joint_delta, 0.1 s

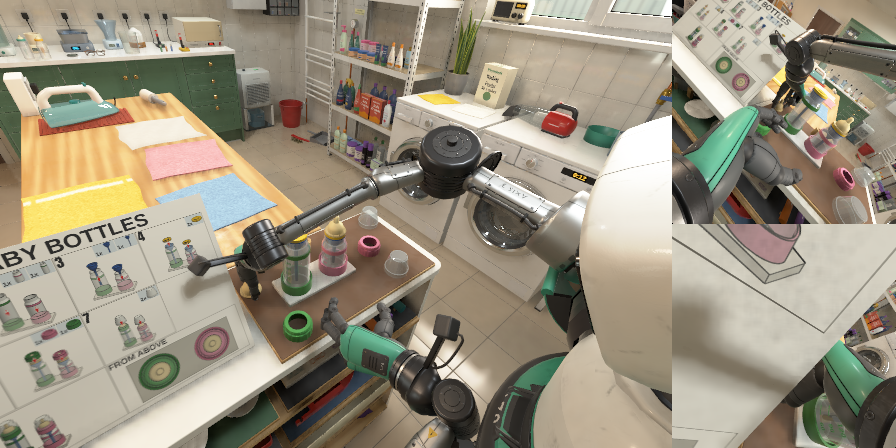R joints 109 14 -115 83 65 -73 101, 602 -29 890, 0 1 -100, 91 -42 0, 46, tips 15 16 124, 24 77 126, 6 77 125, -10 40 66, -21 39 60. L joints 41 23 -86 136 -38 -94 147, 365 -85 958, 60 -73 -34, -77 -63 0, 70, tips 15 -4 125, 24 -89 126, 6 -90 126, -10 -40 66, -21 -39 60. Torso joints 231. Base. Camera 198 234 1420, 46 -64 -61, -78 -62 6

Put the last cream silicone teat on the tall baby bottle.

R500501500502499500501496t500503500i500497500m500498500r500500499l500500500 L500500500500500500500501t500500500i500500500m500500500r500500500l500500500 B500500500
